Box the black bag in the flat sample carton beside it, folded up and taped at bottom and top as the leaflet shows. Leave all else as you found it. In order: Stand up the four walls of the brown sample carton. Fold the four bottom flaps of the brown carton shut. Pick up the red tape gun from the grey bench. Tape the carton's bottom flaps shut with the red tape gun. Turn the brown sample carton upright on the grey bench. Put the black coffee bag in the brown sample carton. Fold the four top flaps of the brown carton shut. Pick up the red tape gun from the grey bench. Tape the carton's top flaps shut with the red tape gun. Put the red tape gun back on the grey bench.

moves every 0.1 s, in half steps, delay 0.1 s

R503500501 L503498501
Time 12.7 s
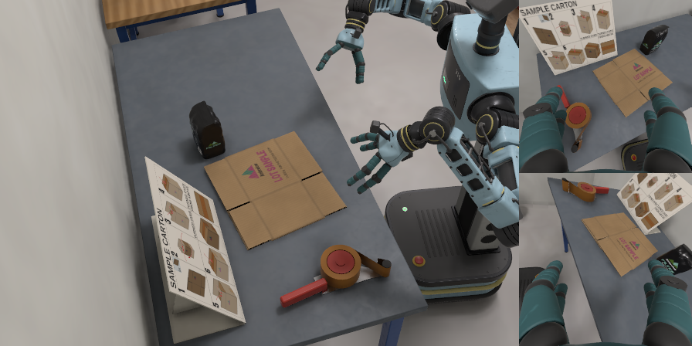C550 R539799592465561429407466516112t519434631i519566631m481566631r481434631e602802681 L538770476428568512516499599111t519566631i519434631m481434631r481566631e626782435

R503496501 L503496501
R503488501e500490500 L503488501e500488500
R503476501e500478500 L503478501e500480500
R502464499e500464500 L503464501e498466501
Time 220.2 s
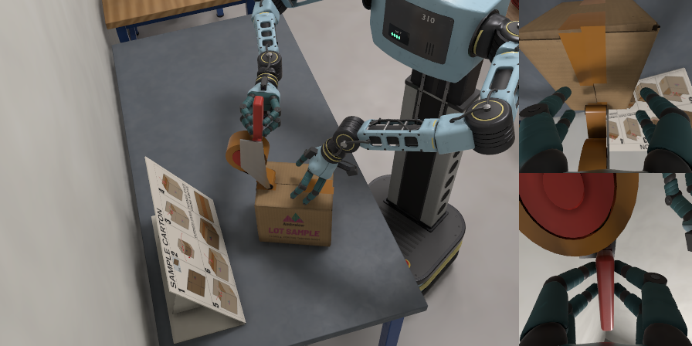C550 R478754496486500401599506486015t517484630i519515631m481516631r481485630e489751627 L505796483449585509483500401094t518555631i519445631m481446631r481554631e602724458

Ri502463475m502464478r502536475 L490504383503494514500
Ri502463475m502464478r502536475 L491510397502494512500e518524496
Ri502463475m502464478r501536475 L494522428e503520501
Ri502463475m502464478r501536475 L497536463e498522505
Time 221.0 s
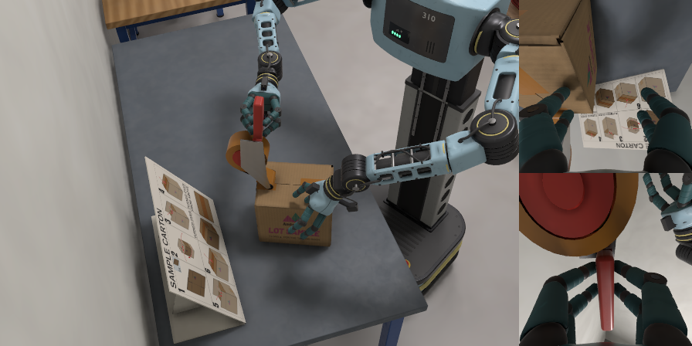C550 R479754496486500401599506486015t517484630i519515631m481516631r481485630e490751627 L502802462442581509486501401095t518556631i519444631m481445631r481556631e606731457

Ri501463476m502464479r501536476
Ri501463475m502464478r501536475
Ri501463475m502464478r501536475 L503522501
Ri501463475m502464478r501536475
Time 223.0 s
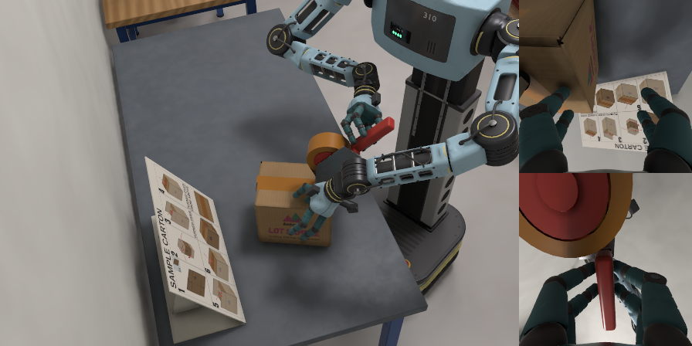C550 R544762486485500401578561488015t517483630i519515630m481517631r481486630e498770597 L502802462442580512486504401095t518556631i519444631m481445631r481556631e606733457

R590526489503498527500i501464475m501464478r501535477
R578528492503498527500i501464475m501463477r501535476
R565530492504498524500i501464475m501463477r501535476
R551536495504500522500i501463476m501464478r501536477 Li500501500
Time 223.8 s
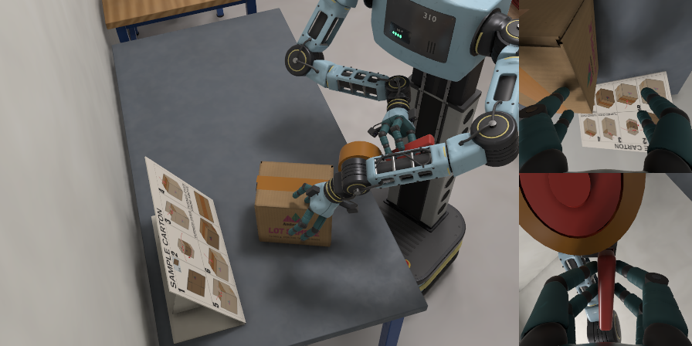C550 R564772483485500401561579491015t518486629i519517631m481516631r481485630e511778584 L502802462442580511487504401096t518556631i519444630m481445631r481556631e606733457

R496518501506500536500i501462475m501464478r501536477
R496510501504500537500t500521490i501462475m501464478r501536477
R496506501505500532500i501461475m501464478r501536476
Ri501460475m501464478r501536476 Li500502502
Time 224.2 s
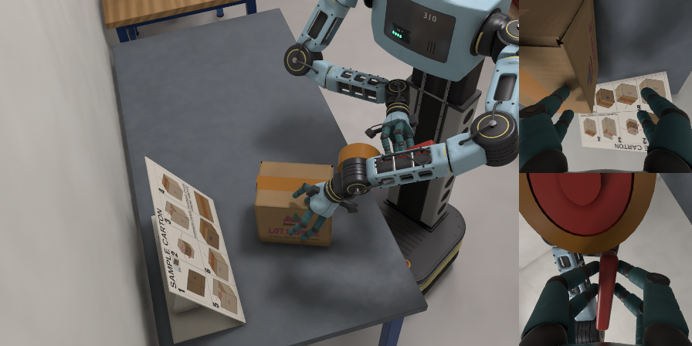C550 R564775483486500401548588493015t518488629i519519631m481516630r481484630e510777583 L502802462442580511487504401095t518556631i519444630m481445631r481556631e606733457

Rt499518491i501459474m501465478r501537476 L503520503489502500500
Ri501459474m501466479r501538476
Ri501459474m502466479r501538476
Ri501459474m502466479r501538476 L501522504i500503501
Ri502459474m502466479r502538476
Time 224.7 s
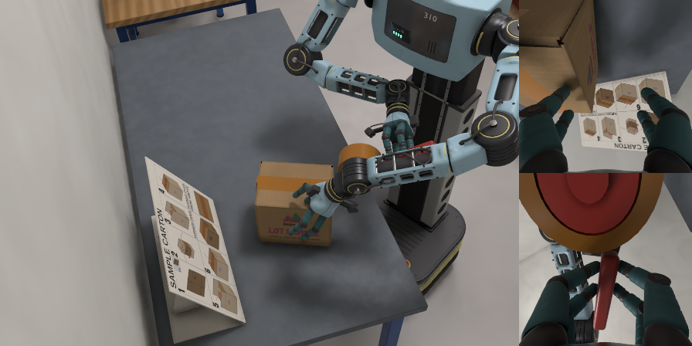C550 R564775483486500401544590494015t518488629i519520631m481515630r481483630e510776583 L502802462441580511487504401095t518556631i519444631m481445631r481556631e606732457

R492502503501502510500i502459474m502466479r502538476
R492508503500502513500i502459474m502466479r502538476
R492518501501502515500i502459474m502466479r502538476
R492526501501502515500i502458474m502466479r502538476
R492534501i502458474m502466479r502538476e497498497
R492542503t499517492i502458474m502466479r502538476
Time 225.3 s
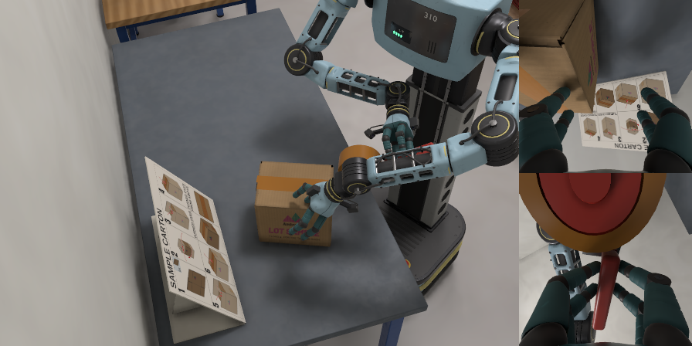C550 R564777483486500401542591494015t518488629i519520631m481515630r481483630e510777583 L502802462441580511487504401095t518556631i519445631m481445631r481556631e606733457

R492546501i502458474m502466479r502538476
R492546501501500510500i502458474m502466479r502538476 Li500502502
R484530503501500504500i502458473m502467479r502538475
R466494506499500490500i502458473m502467479r502538475
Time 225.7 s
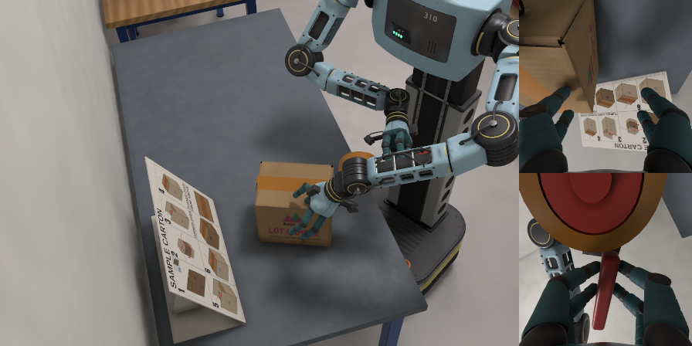C550 R564785483486500401541591494015t518488629i519520631m481514630r481483630e511777584 L502802462441580511487504401095t518556631i519444631m481445631r481556631e606733457

R446458509498502475500i502458473m502467479r502538475
R429432510494502466500i502458473m502467479r502538475
R421424511494502460500i502458473m502467479r502538475
R419428512492502458500i502458473m502467479r502538475
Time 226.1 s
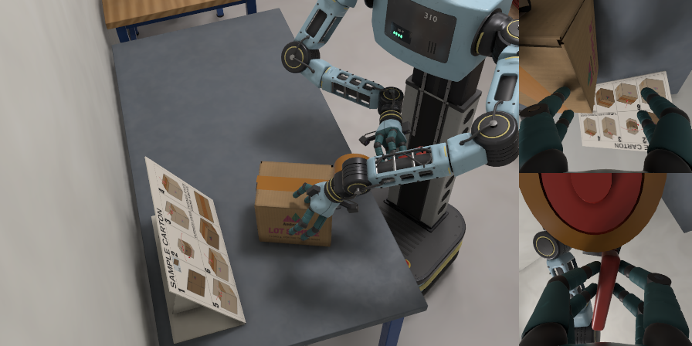C550 R559781484487501401553585494016t518488629i519520631m481514630r481483630e507776587 L502802462441580511487504401095t518556631i519444631m481445631r481556631e606733457

R427444511494502464500i502458473m502467479r502538475
R452468509t499516492i502457473m502467479r502539475 Li500503501
R479492505497502497500i502457473m502467479r502539475
R499510503500502511500i502457473m502467479r502539475
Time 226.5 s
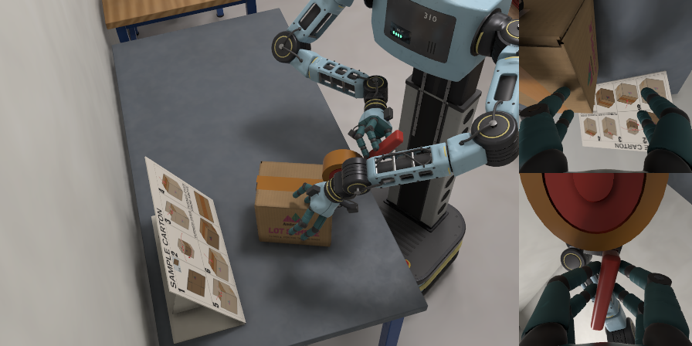C550 R549772485487501401572569491016t518489629i519521631m481514630r481482630e501772593 L502802462442580511487504401095t518556631i519444631m481445631r481556631e606733457

R506518500500502517500i502457473m502467479r502539475
R504516499i502457473m502467479r502539475 Li500502501
Ri502458473m502467479r502539475
Ri502458473m502467480r502539475
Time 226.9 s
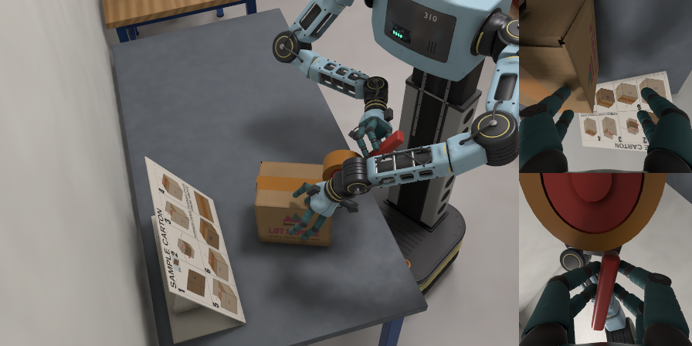C550 R550774486487500401570571491016t518488629i519520631m481514630r481483630e502773593 L502802462441580511487504401094t518556631i519445631m481445631r481556631e606733457

Ri502457473m502467480r502539475
Ri502457473m502467480r502539475
Ri502457473m502467480r502539475 Li500502501
R494498500499502504500i502457473m502467480r502539475
R498494501498502494500i502457472m502467479r502539475e500498494
R502490499497502486500i502457472m502467479r502539475
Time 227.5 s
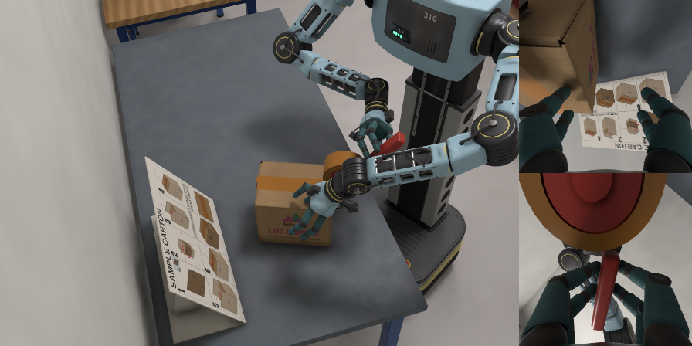C550 R550775485487500401570571491016t518488629i519520631m481514630r481483630e503774593 L502802462441580511487504401095t518556631i519445631m481445631r481556631e606733457

R506486500496502478500i502458472m502467479r502538475
R513474500496502478500i502459473m502467480r502539475 L503514503i500502501
R521452499498500482500t500519491i502458472m502467480r502540474 L503494503
R517424500497500484500i502459473m502467480r502539474 L502474499
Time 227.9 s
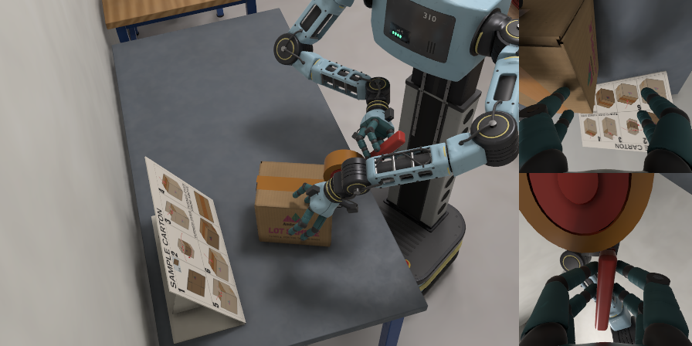C550 R551773485486500401577563489015t518486630i519518630m481514630r481483630e504774592 L502802462442580511486504401095t518556631i519444631m481445631r481556631e606732457

R499394503496500482500i502460474m503467480r502539475 L500456487
R473378507496500476500i502460474m503467480r502538475 L503436473
R439378513496500470500i502460474m503467480r502539475e454458508 L516424462i500499500
R410392515498500469500i502460473m503467480r502539474e440444523 L528424458
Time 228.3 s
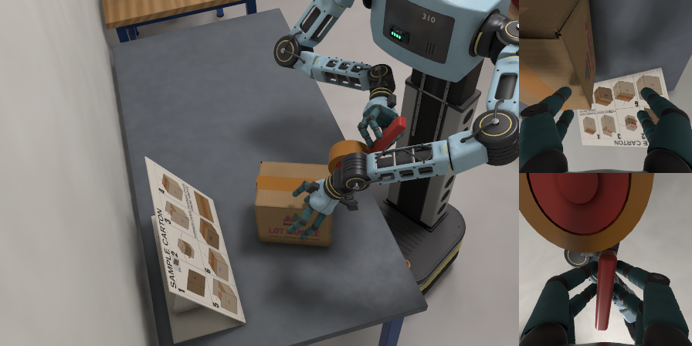C550 R550757485486501401585552488015t518486630i519518630m481514630r481483630e502772590 L502796460442581509486500401093t518556631i519446632m481445631r481556631e608728456

R393416508510502480500i502460474m503467480r502539474e429428527 L525438463
R384440501523506492500i502460473m503467480r502539474e428416524 L519460476i500499499
R384458495536508504500i502460473m503467480r502539474e430404512 L511478488
R383470493544508510500i502460473m503467480r502539474
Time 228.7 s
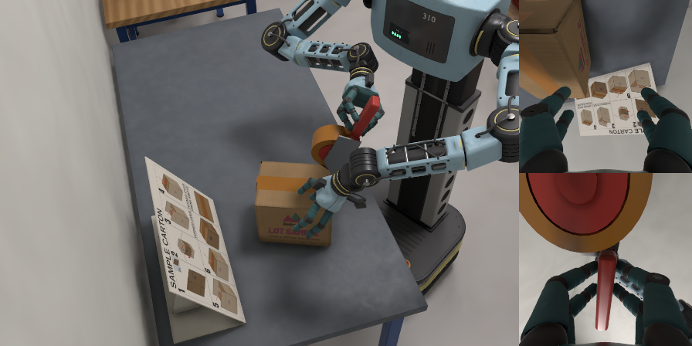C550 R536746486485506401590542489015t518486630i519517630m481514630r481483630e494764593 L506788454442581508486500401094t518556631i519445632m481445631r481556631e612726454

R385476494547510513500i502460473m503467480r502539474
R388480495550510514500i502460473m503467480r502539474
R392484500551512512500i502460473m503467480r502539474
R398486504551514512500i502460473m503467480r502539474
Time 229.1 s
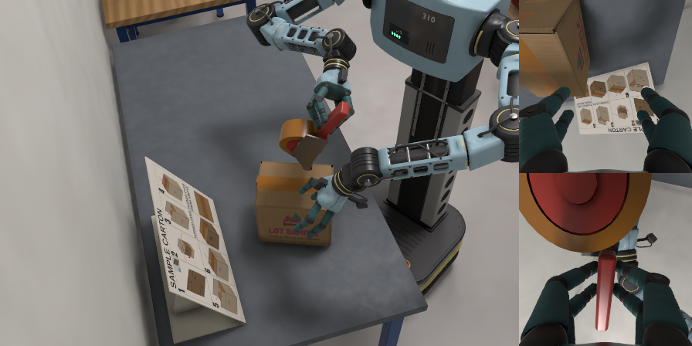C550 R518743484479529406587549496015t518486630i519517630m481514630r481483630e485749594 L506786454442581508486500401095t518556631i519445631m481445631r481556631e613725454

R402490509552514509500i502460473m503467480r502539474
R405492514552516509500i502460473m503467480r503539475
R412494521551516507500i502459472m503467480r503539474
R418500527551518505500i502459472m503467480r503539474
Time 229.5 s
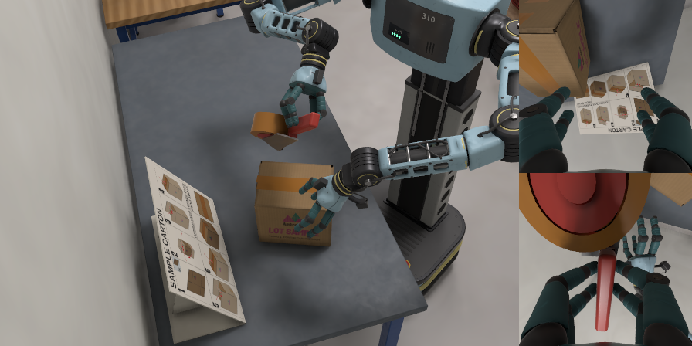C550 R499742485470554421585553504015t518486630i519517630m481514630r481483630e481736592 L506786454442581508486500401095t518556631i519445631m481445631r481556631e613725454

R426506537549518502500i502460473m503467480r503538475
R433512545551520499500i503460473m503467480r503538475
R438516552550522497500i502460472m503467480r503539474
R446520562551522495500i502460472m503467480r503539474
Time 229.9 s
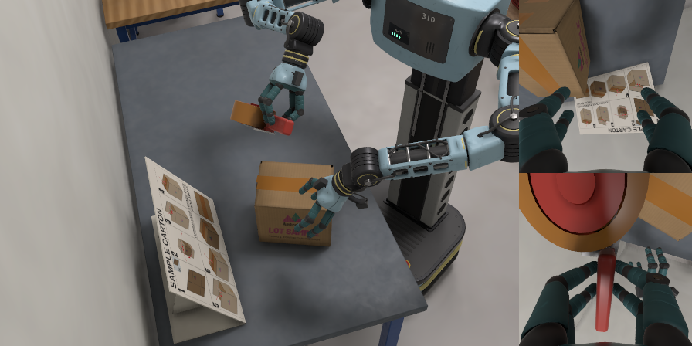C550 R488743490464570438585552509015t518486630i519517630m481514630r481483630e481732590 L506786454442581508486500401095t518556631i519445631m481445631r481556631e613725454

R455526576550524491500i502460472m503467480r503539474
R466534589548524485500i503460472m503467480r503538475
R474542600544524480500i503460472m503467480r503538475
R482548610543522476500i503460472m503467480r503539474e493496541
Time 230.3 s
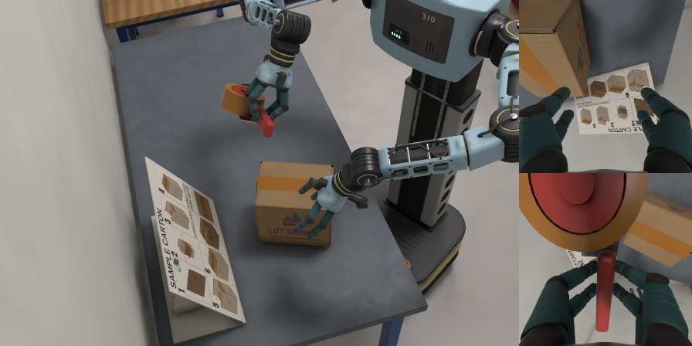C550 R480748503463586465590543511015t518485630i519517630m481514630r481483630e480728592 L506786454442581508486500401095t518556631i519445631m481445631r481556631e613725454

R488552621541522473500i503460472m503467480r503539474e492488556
R496556631537522468500i503460472m503467480r503539474e494494572
R504558637532520465500i503460472m503467480r503539474e498506585
R510564641526518461500t500521489i503460472m503467480r503539474e504512602
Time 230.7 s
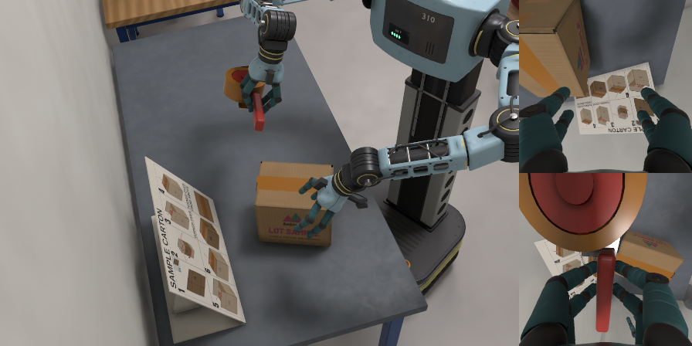C550 R478757522475596486596527508015t518485630i519517630m481514630r481483630e479728603 L506786454442581508486500401095t518556631i519445631m481445631r481556631e613725454

R514564641523516458500i503460472m503468480r503539474
R515558626518514462500i503460472m503468480r503539474
R512538589i503461473m503468481r503538475
R509520548508506487500i503461473m503468481r503538475 L503498501
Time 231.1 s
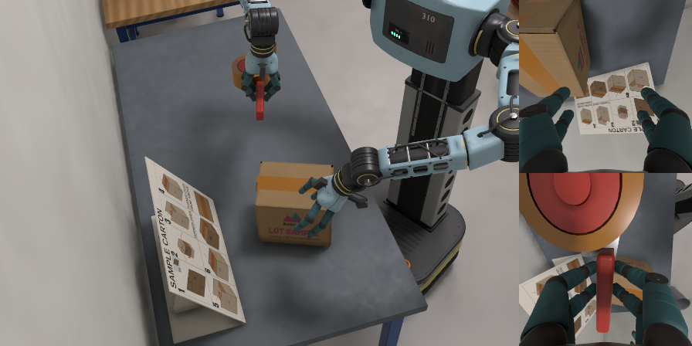C550 R480767542495600497600505502015t518484630i519516630m481514630r481483630e481729620 L506786454442581508486500401095t518556631i519445631m481445631r481556631e613725454

R507508519506502494500t500522489i503461473m503468481r503538475
Ri503461473m503468481r503539474
R503498503i503461473m503468481r503539474
Ri503461473m503468481r503539474
